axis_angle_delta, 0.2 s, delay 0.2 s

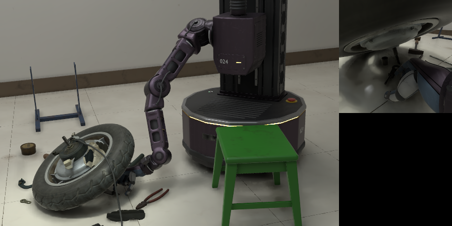R 530 -277 17, 63 -15 -76, -14 -99 8, 31, tips 12 9 105, 12 69 105, 5 36 62, -8 34 56, -18 33 50. Camera 1852 735 877, -81 -48 -32, -50 87 -4

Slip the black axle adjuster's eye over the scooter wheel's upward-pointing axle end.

position: 1.4 -0.6 -0.5; gripper: 3.1; thumb: 0.0 0.0 0.0; index: 0.0 0.0 0.0; middle: 0.0 0.0 0.0; little: 0.0 0.0 0.0
